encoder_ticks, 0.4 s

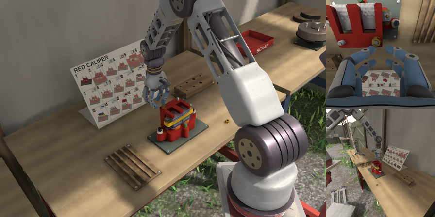R joints 60 45 95 0 39 -102, 493 -522 981, 0 0 -100, 75 67 0, 20, tips 19 -19 146, 18 18 146, -18 19 146, -18 -19 147. Torso joints 548. Base. Camera 420 529 1752, 4 -79 -61, -100 -1 -5
2734,2565,3130,2048,2495,887,20,19,-19,146,18,18,146,-18,19,146,-18,-19,147,548,0,0,2048

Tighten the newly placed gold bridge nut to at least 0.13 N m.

2736,2540,3185,2048,2464,886,22,19,-18,146,18,18,146,-18,18,147,-18,-19,147,548,0,0,2048
